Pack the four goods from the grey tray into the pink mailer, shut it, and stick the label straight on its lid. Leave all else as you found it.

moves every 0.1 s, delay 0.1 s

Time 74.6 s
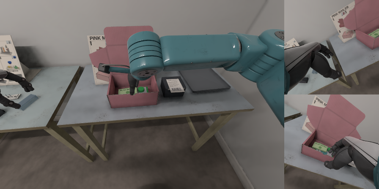C546 R499572329474597504511499599031t515524624i521569626m504569626e581532302 L398568320532594509520502402054t515488625i521419626m504419625e370565234 E494546

R553493516502502513500t500501500i500499500m500500499 L518492550506494483500t500490500i500512500m500512500
R554494515502502513500t500501500 L518493550505494484500t500491500i500506500m500505500
R553493516502502513500m500501500 L518492550505495484500t500498500i500505500m500505500
R553494517501502513500 L518493550505495483500t500497500
R550494522501502513500e540506459 L518494550506494483500t500497499i500504499
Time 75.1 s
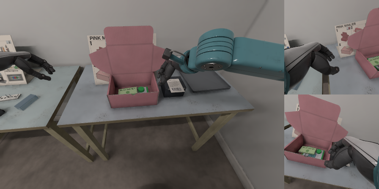C546 R523568336455589508514498599029t515525624i521568626m504568625e613539283 L407564344555581519529503404033t515478625i521430626m504430625e381570255 E494546

R546493528502502512500e530504465 L519495550506494483500t501488498i500509498m500504499
R538492536502502512500e517503478 L519498550505494484500t500498500i500501500m500501500
R531493543502502513500 L518502549504495485500i500497501m500499500
R525494548502502513500 L518507545504496489500
R522494549502502513500 L516510538503497494500i500498500m500499500
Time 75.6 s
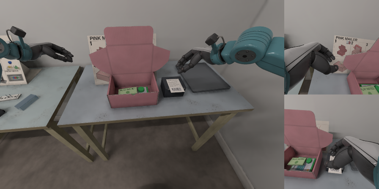C546 R544564357434574513518499598029t515525624i521568626m504569625e621541273 L418563372574559531539500408026t515473624i521432626m504432625e395571271 E494546

R518495550502502513500 L510508524t500501500
R515496551502503513500 L505505510
R506501551502502511500 L501502503
R497506548502502508500e471508529
R491510538501501504500
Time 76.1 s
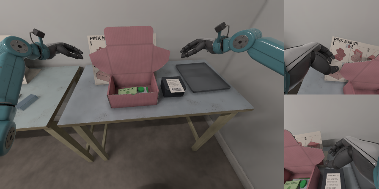C546 R550562381421559516520500598029t515525624i521568626m504569625e610546285 L421565378575558533540501408028t515474624i521432625m504432625e399570275 E494546

R488509526
R491506513
R496502504500501500500
hold
hold
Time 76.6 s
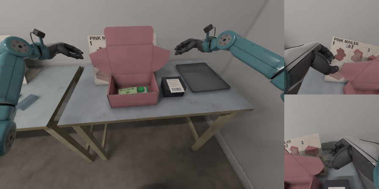C546 R546565390420557518522500598029t515525624i521568626m504569625e604547290 L421565378575558533540501408028t515474624i521432625m504432625e399570275 E494546

R496501500t500502500i500498500m500498500 L505501500500500499500t500498500i500502500m500502500
R491502500501500500500t500504499i500497499m500499500 L510502500t500495499i500503499
R484504499t500502500i500498500m500499500 L517504501t500499500i500501500
R480505498t500503499i500497499 L522505501t500494499i500503499m500502499
R477505498t500507499i500495499m500498500 L525506502t500501501i500500501m500501500
